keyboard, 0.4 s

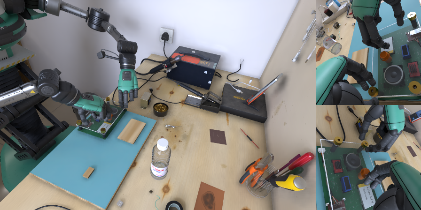R -194 497 492, 1 100 -1, 89 0 46, 50, tips 15 14 124, 24 79 125, 6 80 125, -10 40 66, -21 39 59. L -103 494 599, 0 100 0, -10 0 100, 20, tips 15 -29 124, 24 -65 126, 7 -64 125, -10 -40 65, -22 -40 58. Base. Camera 558, 5 64 77, 100 -7 0

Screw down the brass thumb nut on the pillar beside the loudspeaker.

R> x1 thumb 0 1 1 L> a1 q39 j1 ring 0 0 1
